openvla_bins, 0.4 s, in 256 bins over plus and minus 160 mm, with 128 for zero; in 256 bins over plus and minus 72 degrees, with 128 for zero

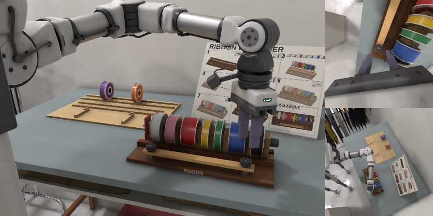R 195 67 619, 2 94 34, -21 -33 92, 40. Base. Camera 383, -2 -94 -33

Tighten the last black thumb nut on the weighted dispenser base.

127 74 109 128 128 128 93 128 128 128
